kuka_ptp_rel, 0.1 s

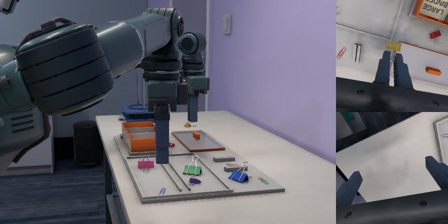R joints 109 40 -88 111 -71 98 -107, 393 -136 958, 0 0 -100, 0 100 0, 110. L joints 118 55 -113 90 105 -90 45, 492 333 919, 1 0 -100, -24 97 0, 8. Torso joints 263. Base. Camera 377 -887 1157, 4 98 -18, 100 -4 0

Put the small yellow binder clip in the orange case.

L: PTP_REL {A1 1.18, A2 4.17, A3 0.19, A4 3.43, A5 -0.85, A6 -1.67, A7 -0.68}
L: GRIP(6.6)
